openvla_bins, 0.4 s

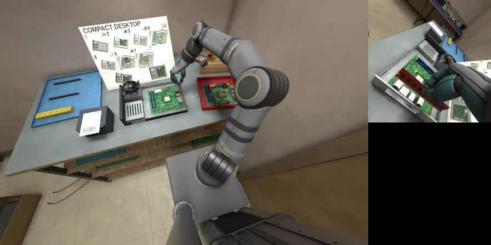R -23 -192 597, 7 51 85, -98 20 -5, 0, tips 12 35 104, 19 44 106, 3 46 105. Base. Camera 534, 0 -50 -86

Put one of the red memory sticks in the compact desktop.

59 143 130 121 109 126 0 129 128 129 128 127 128 128 128 128 128 128 128
